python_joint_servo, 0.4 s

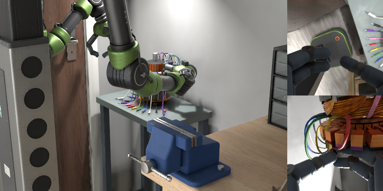R joints -20 7 70 -53 24 -38, 576 119 170, 20 98 3, -98 20 0, 0, tips 0 -6 129, 12 9 131, -12 3 130. L joints 16 -15 140 21 -103 145, 334 272 209, -18 8 -98, 86 -47 -19, 13, tips 0 16 130, 12 -14 131, -12 -14 131. Torso joints 666. Base. Camera -619 -1354 672, 55 77 -32, 81 -59 -1
right.servo_j([-0.341, 0.115, 1.223, -0.923, 0.414, -0.667])
right.gripper.move(0.000)
right.move_thumb(0.000, -0.006, 0.129)
right.move_index(0.012, 0.009, 0.131)
right.move_middle(-0.012, 0.003, 0.130)
left.servo_j([0.279, -0.263, 2.448, 0.363, -1.800, 2.524])
left.gripper.move(0.013)
left.move_thumb(0.000, 0.016, 0.130)
left.move_index(0.012, -0.014, 0.131)
left.move_middle(-0.012, -0.014, 0.131)
torso.move(0.666)
base.move(0.000, 0.000, 0.000)

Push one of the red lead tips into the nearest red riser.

right.servo_j([-0.340, 0.119, 1.196, -0.905, 0.420, -0.692])
right.move_thumb(0.000, 0.016, 0.109)
right.move_index(0.012, -0.012, 0.116)
right.move_middle(-0.012, -0.014, 0.117)
left.servo_j([0.278, -0.259, 2.446, 0.362, -1.803, 2.526])
left.move_index(0.012, -0.015, 0.131)
left.move_middle(-0.012, -0.015, 0.131)
